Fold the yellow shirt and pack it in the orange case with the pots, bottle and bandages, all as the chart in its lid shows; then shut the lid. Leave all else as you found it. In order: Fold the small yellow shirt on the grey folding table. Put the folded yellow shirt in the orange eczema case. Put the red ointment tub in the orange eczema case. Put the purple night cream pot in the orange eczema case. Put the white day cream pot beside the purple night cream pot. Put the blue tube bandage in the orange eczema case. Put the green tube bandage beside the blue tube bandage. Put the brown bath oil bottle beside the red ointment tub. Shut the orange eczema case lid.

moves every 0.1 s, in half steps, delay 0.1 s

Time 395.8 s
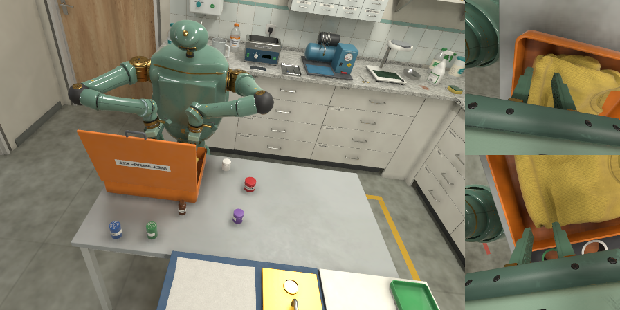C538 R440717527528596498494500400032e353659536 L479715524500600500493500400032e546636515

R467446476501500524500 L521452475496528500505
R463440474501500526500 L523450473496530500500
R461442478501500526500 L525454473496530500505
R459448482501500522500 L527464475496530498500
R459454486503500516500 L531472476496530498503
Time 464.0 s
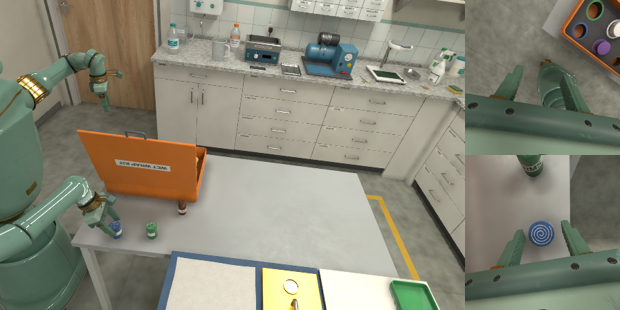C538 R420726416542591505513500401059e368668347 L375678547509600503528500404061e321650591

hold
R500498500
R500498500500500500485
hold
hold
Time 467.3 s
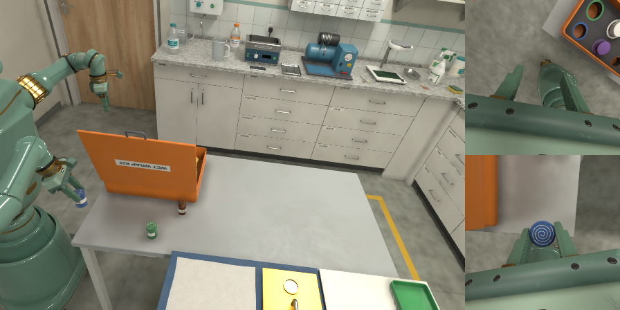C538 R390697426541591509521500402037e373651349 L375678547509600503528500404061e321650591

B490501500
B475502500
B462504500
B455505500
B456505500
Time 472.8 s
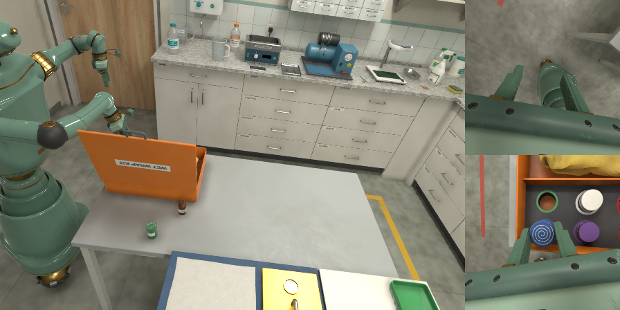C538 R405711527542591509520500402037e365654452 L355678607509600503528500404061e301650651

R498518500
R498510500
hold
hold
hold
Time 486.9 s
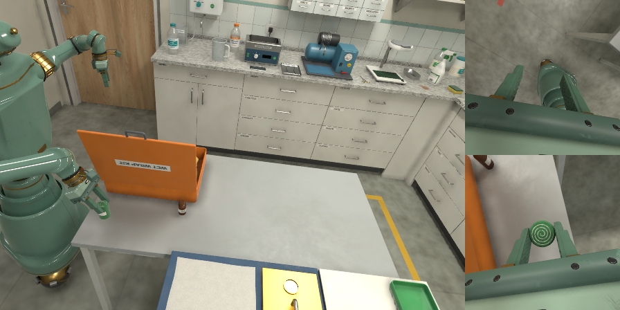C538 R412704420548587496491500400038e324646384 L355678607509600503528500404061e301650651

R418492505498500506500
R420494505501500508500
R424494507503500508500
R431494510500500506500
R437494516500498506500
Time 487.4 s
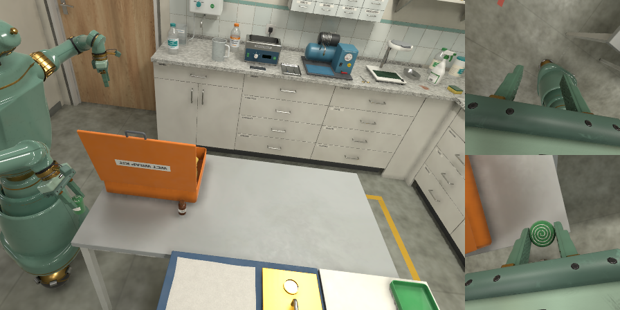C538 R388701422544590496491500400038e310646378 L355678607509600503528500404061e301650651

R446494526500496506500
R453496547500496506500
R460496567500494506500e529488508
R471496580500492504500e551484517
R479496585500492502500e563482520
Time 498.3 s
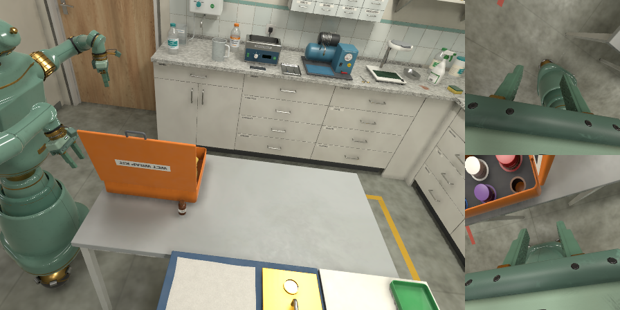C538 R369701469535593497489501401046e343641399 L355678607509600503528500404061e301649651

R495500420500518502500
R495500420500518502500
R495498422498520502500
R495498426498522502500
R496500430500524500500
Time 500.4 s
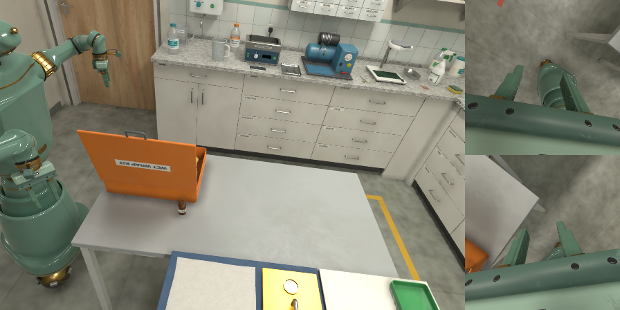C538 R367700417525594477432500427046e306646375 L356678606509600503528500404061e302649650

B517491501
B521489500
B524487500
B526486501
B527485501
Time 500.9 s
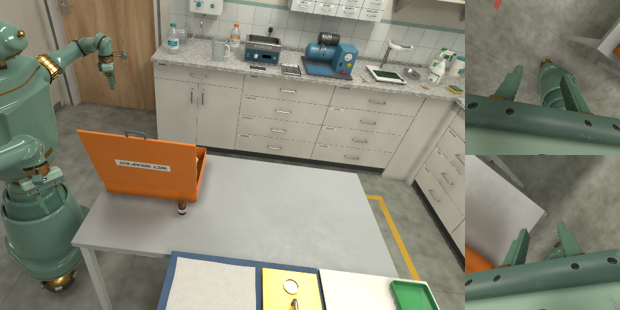C538 R376700412525594477432500427046e316646369 L364678601509600503528500404061e312649644

B529484501
B530484501
B531483501
B531483501
B531483501
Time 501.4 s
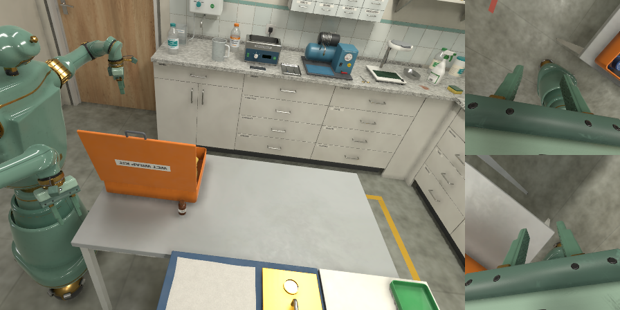C538 R392701403525594477432500426046e332646360 L379678592509600503528500404061e327649635

B531484501
B529485500
R500498500 B527485500
B524486501
B522488501
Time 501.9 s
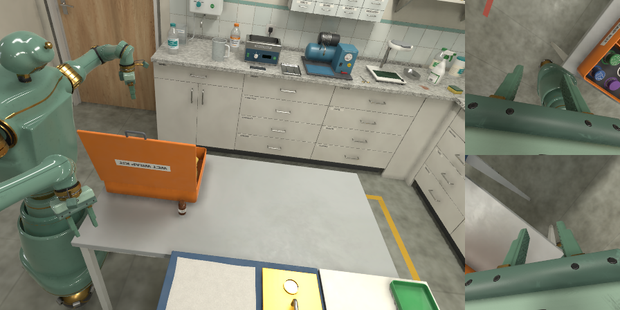C538 R409701393525594477432500426046e348646350 L397678581509600503528500404061e342649625

B520490500
B517491500
B513493501
B509495501
B506496500
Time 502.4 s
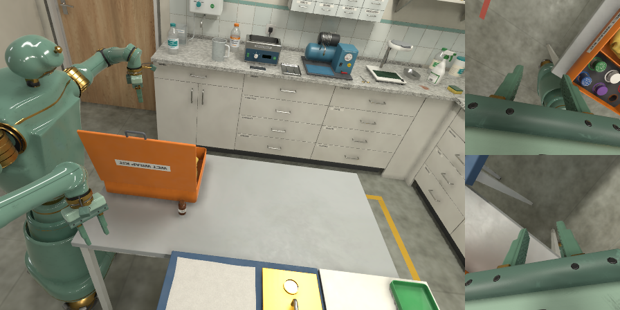C538 R419701387525594477433500426046e358646345 L406678576508600503529500404061e351649619

hold
hold
hold
hold
hold
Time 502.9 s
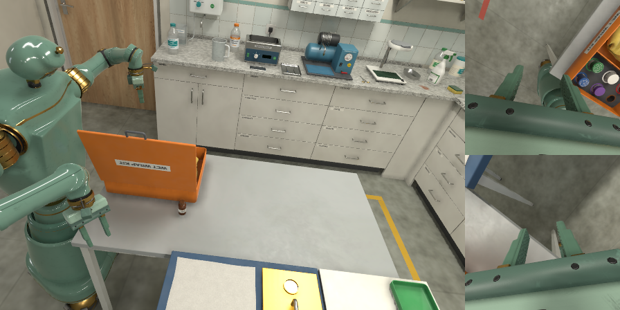C538 R421701386525594477433500426046e360646343 L407678574509600503529500404061e353649618

hold
hold
R502500504504504500500
R506500506508510500500
R511500511512516499500
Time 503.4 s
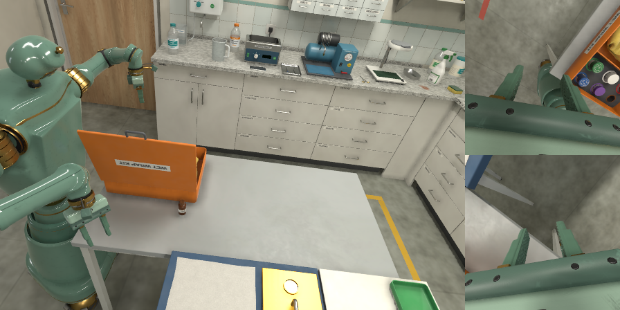C538 R421701386525594478431501428046e360646344 L407678574509600503529500404061e353649618

R515500517518520499500
R519500521520522501500
R521500521520522501500
R523498523520522501500
R523498523520522501500
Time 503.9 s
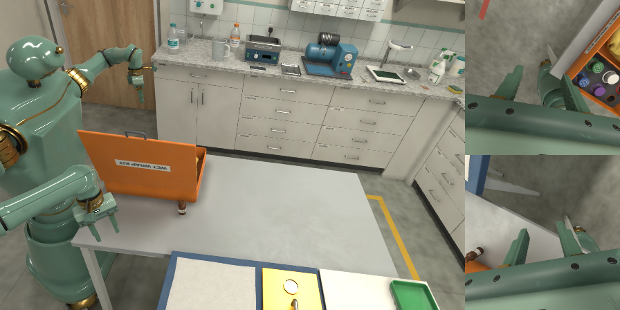C538 R426701391521597489418511444046e364646345 L407678574509600503529500404061e353649618

R525498525520520501500
R525500527520520501500
R525500527520520501500
R530498528520520501497
R532498530520518503497
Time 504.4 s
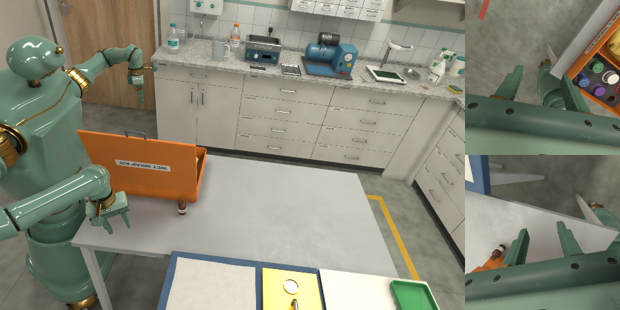C538 R433701398519598504409519464045e369647347 L407678574509600503529500404061e353649618

R532498530520518503500
R532500532520520505500
R536500534522520507500
R538504538525518511500
R540504538525518513500
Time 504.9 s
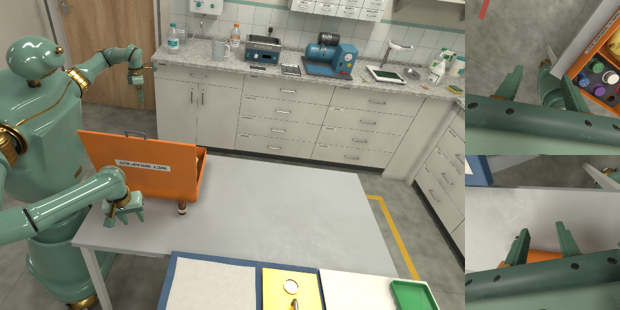C538 R442701406516597518403519483043e377649350 L407678574509600503529500404061e353649618

R542504540523518515500
R542504542523518515500
R542506544523518513500e542510530
R542506544521516513500
R542506544517516509500
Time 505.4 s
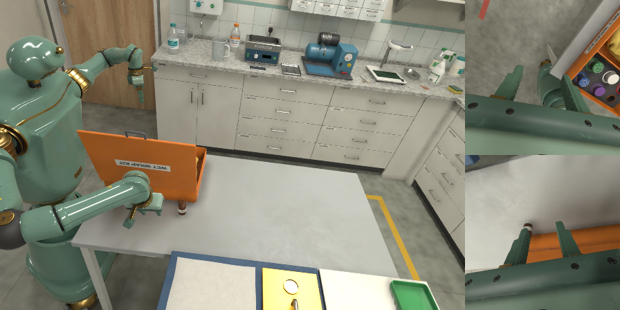C538 R455703419507592538400505505043e389653358 L407678574509600503529500404061e353649618

R540510546514516505500
R540510546510514503500
R539514548508514502497
R539518550508514498500
R537522548506514496500
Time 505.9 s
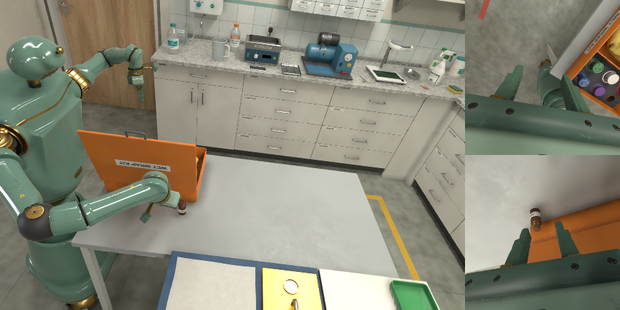C538 R466706432508588547402498519040e399658367 L407678574509600503529500404061e353650618

R528518539504510498500
R517512527502506498500
R509506514500504498500
hold
hold
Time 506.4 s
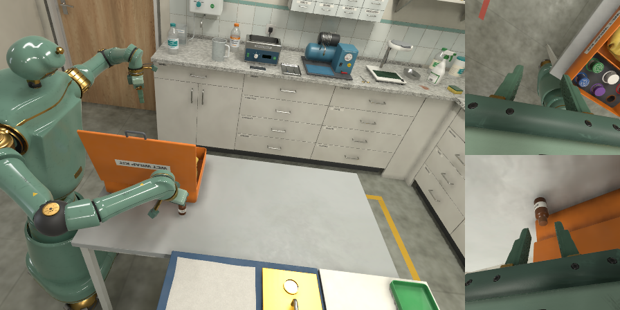C538 R472710439512587548403499526040e403661374 L407678574509600503529500404061e353650618

hold
R500502504
R500506508500500498497
R503512514
R503516518
R505520520
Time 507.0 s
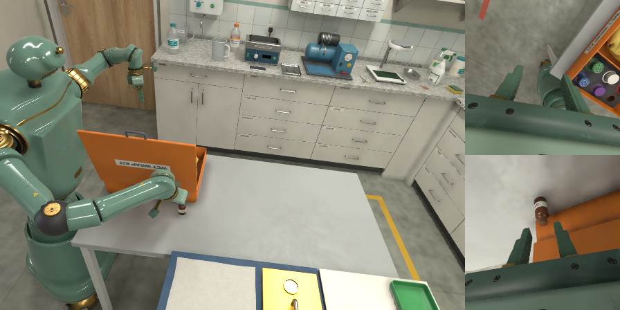C538 R472712441513587548403500526037e404662375 L407678574509600503529500404061e353650618

R505522520
R503522520
R503520518500500498497
R505520518
R505522516500500500500
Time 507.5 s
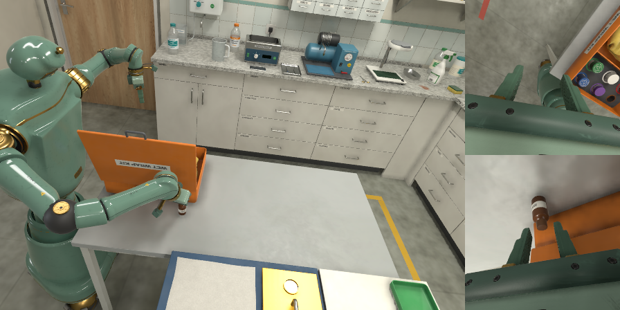C538 R473717446513587548403500526037e406665379 L407678574509600503529500404061e353650618

R503518512
R500512508
hold
hold
R500498500
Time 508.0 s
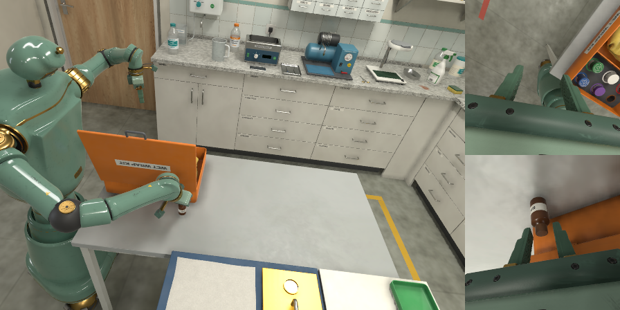C538 R474722449513587548403501526034e407668382 L407678574509600503529500404061e353650618

hold
R500498500500500500491
hold
hold
hold
R498500500500500500492
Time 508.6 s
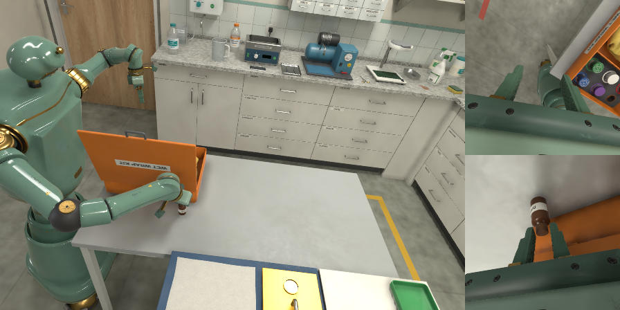C538 R474722449513587548403501526025e407668382 L407678574509600503529500404061e353650618

hold
hold
R498500500500500500491
R500500500500500500490
R500500500500500500491
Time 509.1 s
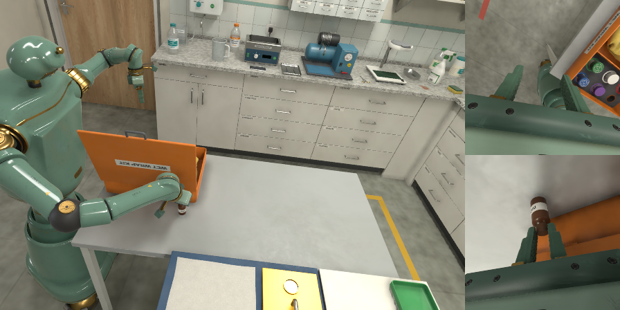C538 R474722449513587548403501526019e407668382 L407678574509600503529500404061e353650618

hold
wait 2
R498486494
R497472488
R493454476500498500500
R484444467500494502500
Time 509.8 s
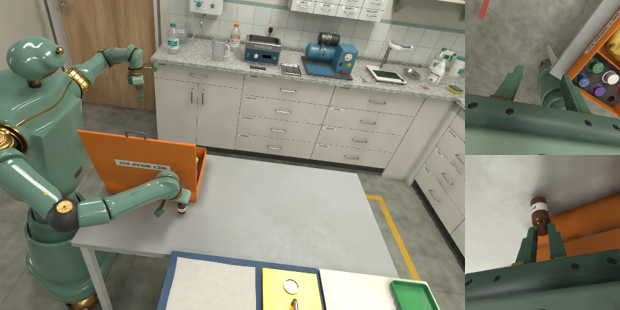C538 R474718447514587548403501526019e407666381 L407678574509600503529500404061e353650618

R474438457500490502500
R462440456500484500500
R454448456500480500500
R448456459500478500500
R444468463500476500500
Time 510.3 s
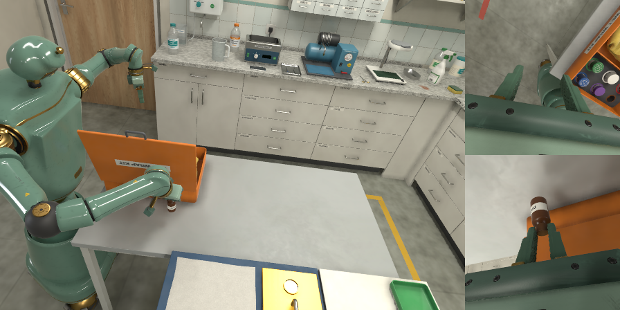C538 R465703436507587549401501513019e401658370 L407678574509600503529500404061e353650618

R442478469500476500500
R435486477500476500500
R423490484500476502500
R413492487500474502500
R407492489500472500500
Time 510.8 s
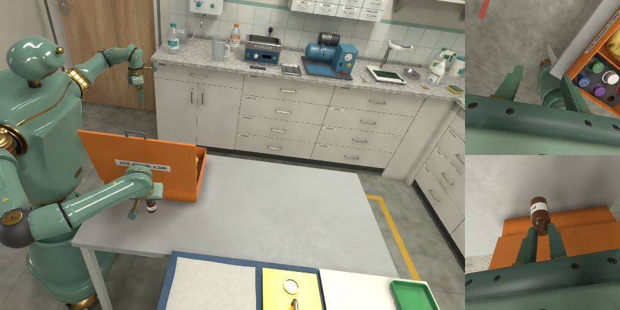C538 R447698429497587550400501492019e392655360 L407678574509600503529500404061e353650618

R403494491500470500500
R403494491498470502500
R409496491498470502500
R415496490500468502500
R423498488500468502500
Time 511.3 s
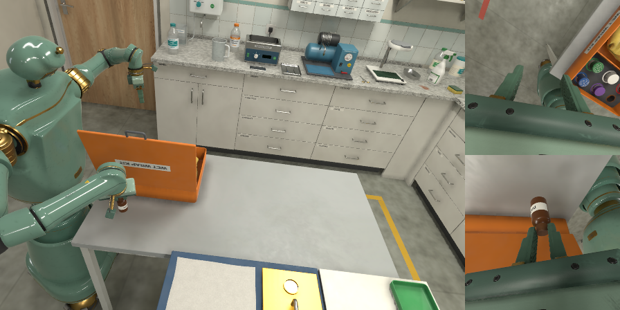C538 R422697427484587547406501465019e380654352 L407678574509600503529500404061e353650618

R437498485500468502500
R451498483500468502500
R463500480500468500500
R469500478500466500500
R471500476498466500500
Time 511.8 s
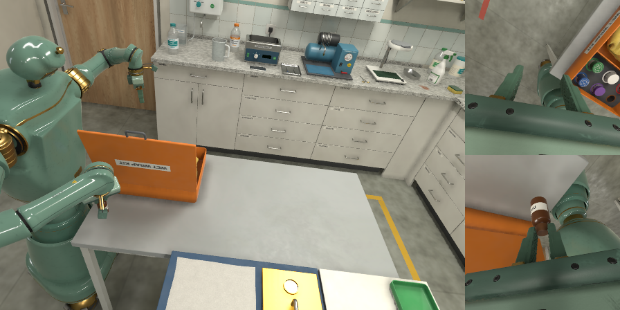C538 R408696422470587540421501439019e374652348 L407678574509600503529500404061e353650618

R475500475498466500500
R477500475500464500500e502486502
R479498475500462500500
R479498475498462500500
R483500473498464500500
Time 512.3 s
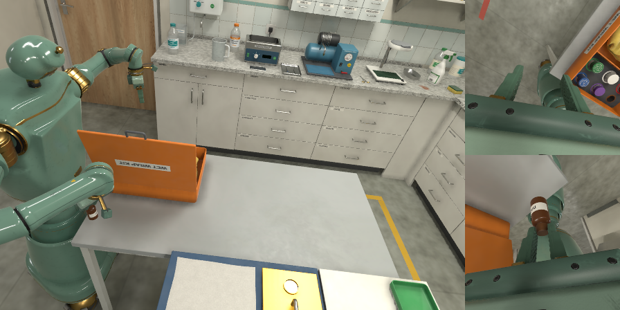C538 R402696415459587528446501416019e373650348 L407678574509600503529500404061e353649618

R487500473500464502500
R489498473500464502500
R490498470498466500500
R494500468498466498500
R496500466500464500500
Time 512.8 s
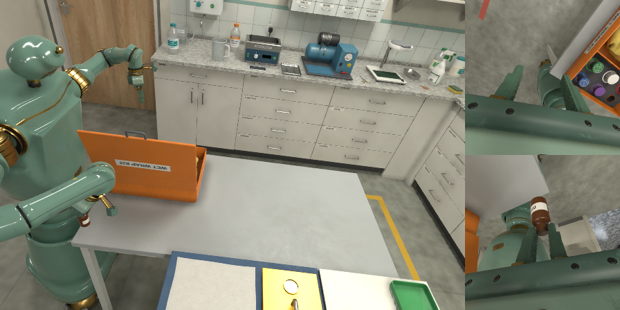C538 R398696407452587512477500403019e374647349 L407678574509600503529500404061e353649618

R498500466500464500500
R498498466498464500500
R498498466498464500500
R500498468500464500500
R502500468500464500500
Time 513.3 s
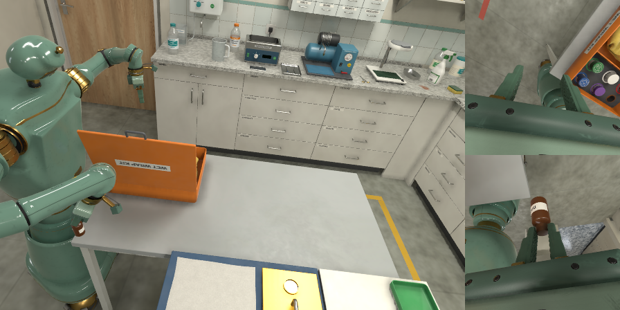C538 R398696397450586495510501401019e374644349 L407678574509600503529500404061e353649618

R504500468498464500500
R506500470498464498500
R506498472500466498500
R508498472500466500500
R512498471498466500500
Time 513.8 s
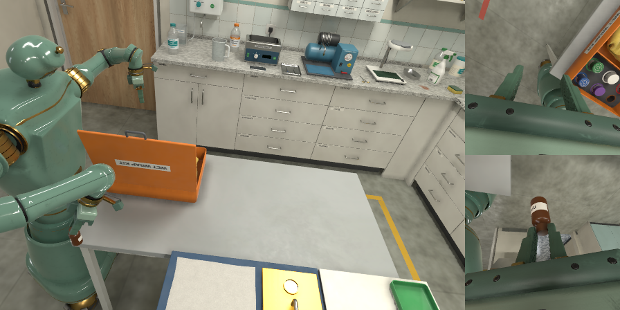C538 R400696389455587479543501410019e374639349 L407678574509600503529500404061e353649618

R516500471498464500500
R518500471500464500500
R520498471500464500500
R523498473498464498500
R525498477498466498500
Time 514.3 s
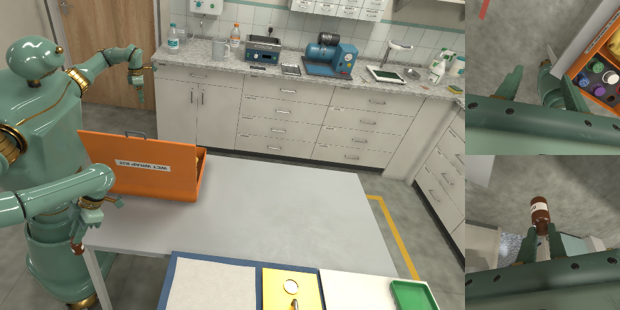C538 R405696381464587465570501429019e374635350 L407678574509600503529500404061e353649618

R527498479500466500500
R527498483500466500500
R527500487500466500500
R528500491500466500500
R530498494500464498500
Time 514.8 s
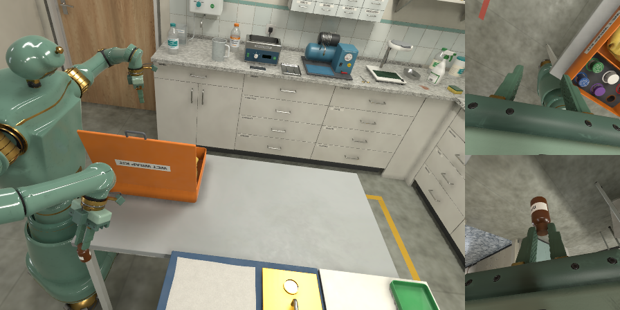C538 R412696376477587456589501455019e375632351 L407678574509600503529500404061e353649618

R530498494500464498500
R530498494500466500500
R532498492498466500500
R532498492498464498500
R532498494500464498500
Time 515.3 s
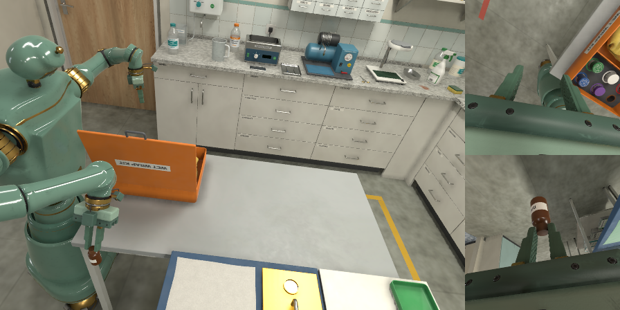C538 R421696374493586450599501487019e376631352 L407678574509600503529500404061e353649618

R532498494500466500500
R526500497500474500500
R516500497500482500500
R506498498
R502498500
